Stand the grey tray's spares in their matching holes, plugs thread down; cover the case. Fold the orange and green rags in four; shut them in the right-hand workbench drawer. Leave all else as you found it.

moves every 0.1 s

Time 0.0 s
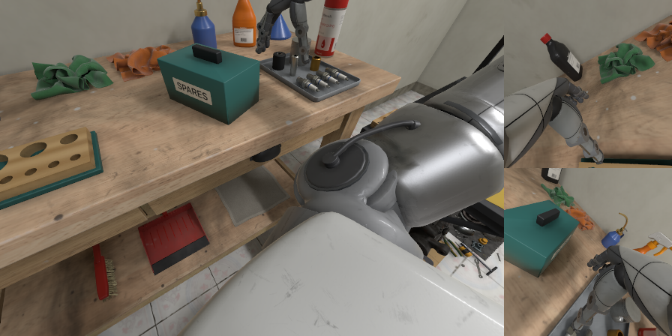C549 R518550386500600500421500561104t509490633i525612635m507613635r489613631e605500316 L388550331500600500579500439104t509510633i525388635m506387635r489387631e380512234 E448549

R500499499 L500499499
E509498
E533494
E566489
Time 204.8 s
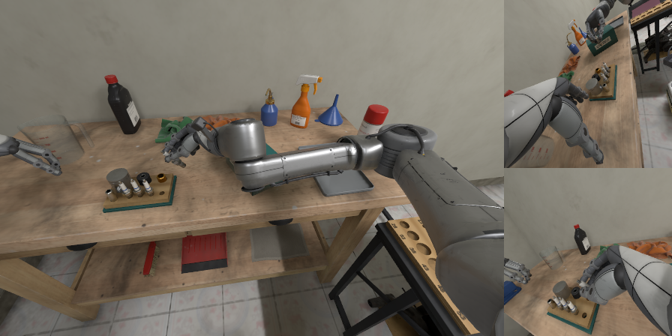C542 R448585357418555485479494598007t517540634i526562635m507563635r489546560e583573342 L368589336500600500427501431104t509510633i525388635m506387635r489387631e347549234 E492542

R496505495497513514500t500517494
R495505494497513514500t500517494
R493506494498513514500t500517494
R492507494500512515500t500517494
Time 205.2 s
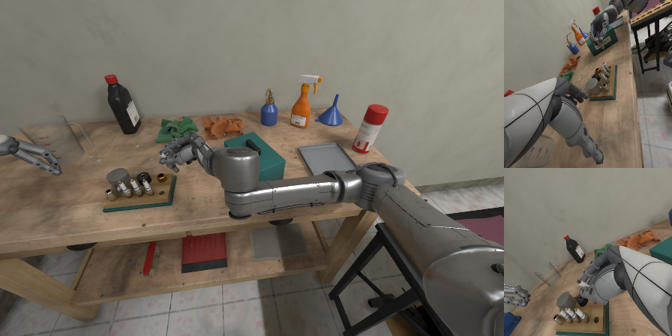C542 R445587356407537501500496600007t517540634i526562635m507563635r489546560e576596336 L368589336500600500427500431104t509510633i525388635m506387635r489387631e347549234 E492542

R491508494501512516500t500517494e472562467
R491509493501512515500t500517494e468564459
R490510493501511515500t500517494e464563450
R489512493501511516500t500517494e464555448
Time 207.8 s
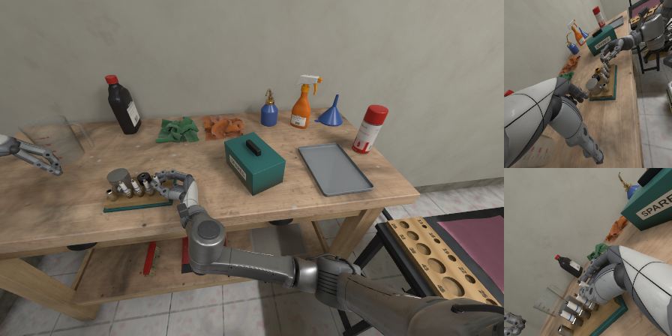C542 R436605353405499530530500595007t517540635i526562635m507563635r489546560e554638299 L368589337500600500427500431104t509510633i525388635m506387635r489387631e347549235 E492542

R502502499t500517494
Rt500517494
Rt500517494
Rt500517494
Rt500517494
Rt500517494
R501500499t500517494
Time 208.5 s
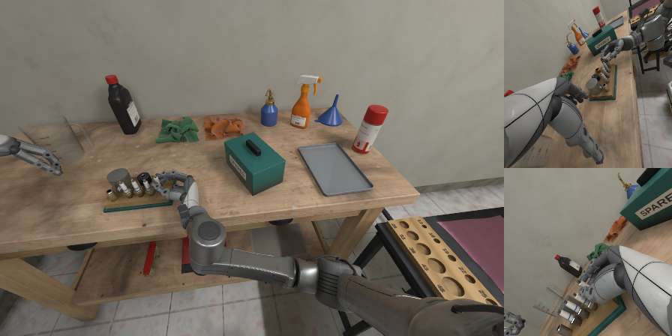C542 R436606353405499530530500595007t517540634i526562635m506563635r489546560e555638299 L368589337500600500427500431104t509510633i525388635m506387635r489387631e347549235 E492542

R501501499t500517494
R501503499t500517494e500499503
R501503499t500517494
R501504500t499516494
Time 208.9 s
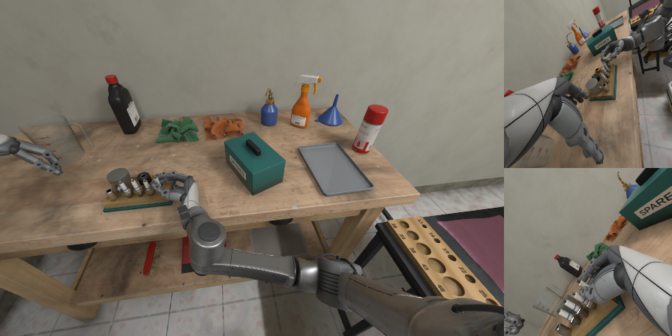C542 R436606353405499530530500595007t517540634i526562635m506563635r489546560e555638300 L368589337500600500427500431104t509510633i525388635m506387635r489387631e347549235 E492542

R501504500t499516494
R501505499t499516494
R501505499t499516494
R501505500499500499500t499516494
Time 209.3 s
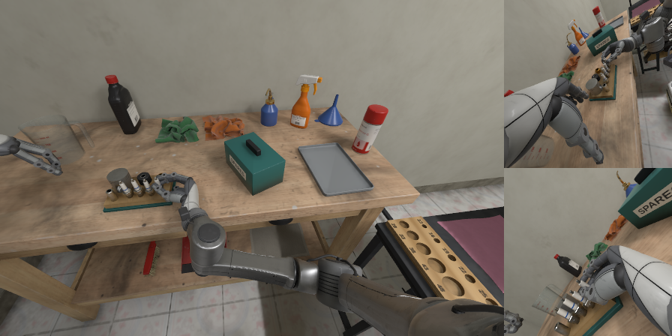C542 R436608353405499530530500595007t517540634i526562635m506563636r489546560e555638299 L368589337500600500427500431104t509510633i525388635m506387635r489387631e347549235 E492542

R501505500t499516495
Rt499516495
R501503499500500500500t499516495
Rt499516494
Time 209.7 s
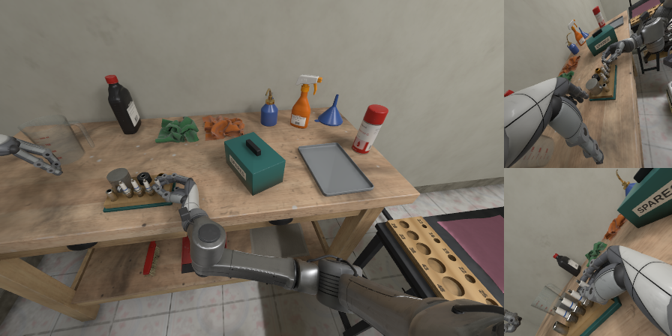C542 R436609353405499530530500595007t517540635i526562635m506563636r489546560e555638299 L368589337500600500427501431104t509510633i525388635m506387635r489387631e347549235 E492542

Rt499516494
Rt499516494
Rt499508498i499496499m500496498
R501501500t500500501i500499500m500499500
Rt500499500i500501500m500501500
hold
Rt500500499i500501500m500501500
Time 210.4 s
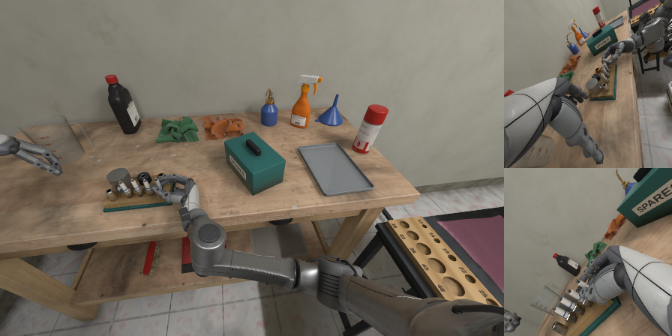C542 R436609353405500530530500595010t516538635i527564635m507564636r489546560e555639299 L368589337500600500427500431104t509510633i525388635m506387635r489387631e347549235 E492542

Rt500499500i500502500m500502500
Rt499495500i500505500m500506500r500500501
Rt499493500i500506500m500507500r500498505
Rt499495499i499504500m500506499r500497507
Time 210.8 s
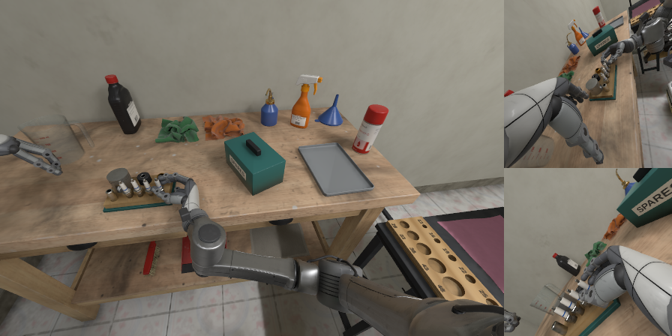C542 R436609353405500530530501595018t516534635i526568635m507569636r489546562e555639299 L368589337500600500427500431104t509510633i525388635m506387635r489387631e347549235 E492542

Ri499501500m500501499r500498507
Rm500498500r500499506
Rt500501500r500500504
R501498499
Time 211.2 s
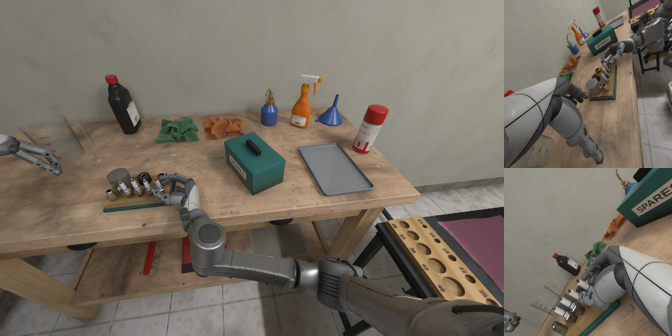C542 R436609353405500530530500595021t515532634i526569635m507570635r489543570e555639299 L368589337500600500427500431104t509510633i525388635m506387635r489387631e347549235 E492542

hold
hold
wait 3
R507492497
R513485496500499499500
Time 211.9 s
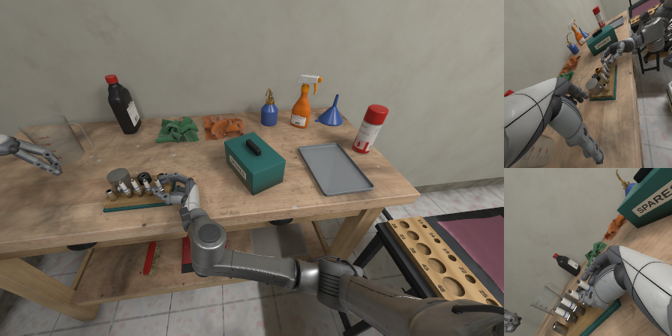C542 R437608352405500530530500595020t516533634i526569635m507569636r489543571e556639299 L368589337500600500427500431104t509510633i525388635m506387635r489387631e347549235 E492542

R513479497499497493500e511487519
R509475498497495487500e510477533
R505476499497493484500e506471538
R502479499497493484500e503469538
